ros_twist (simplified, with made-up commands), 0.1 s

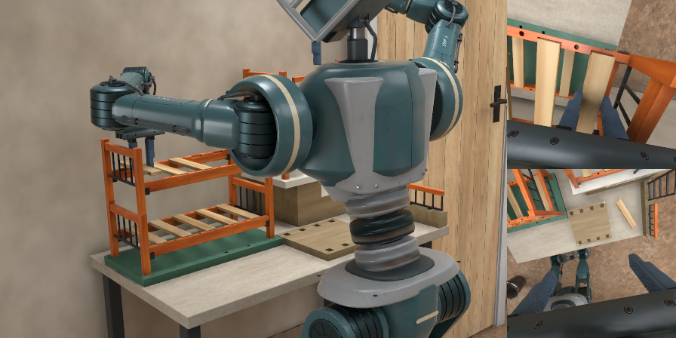R 389 -288 1281, -1 0 -100, 0 -100 0, 110. L 568 189 1050, 0 0 -100, 0 100 0, 29. Base. Camera -863 927 1406, 78 -58 -23, -61 -79 -4

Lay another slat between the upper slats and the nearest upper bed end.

right_twist: {linear: {x: 0.000, y: 0.000, z: 0.000}, angular: {x: 0.00, y: 0.00, z: 0.00}}
right_gripper: {position: 0.110}
left_twist: {linear: {x: 0.001, y: -0.001, z: -0.033}, angular: {x: 0.00, y: 0.00, z: 0.00}}
left_gripper: {position: 0.018}
cmd_vel: {linear: {x: 0.000, y: 0.000}, angular: {z: 0.00}}
